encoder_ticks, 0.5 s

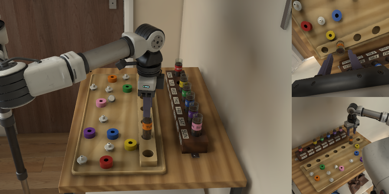R joints 49 102 -82 99 -77 95 -137, 748 14 138, 0 0 -100, -13 99 0, 44. Torso joints 601. Base. Camera 939 -804 696, -20 83 -53, 97 25 2
2607,3205,1111,3173,1168,3133,494,44,601,0,0,2048

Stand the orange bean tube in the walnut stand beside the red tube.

2610,3174,1074,3193,1133,3101,502,25,601,0,0,2048
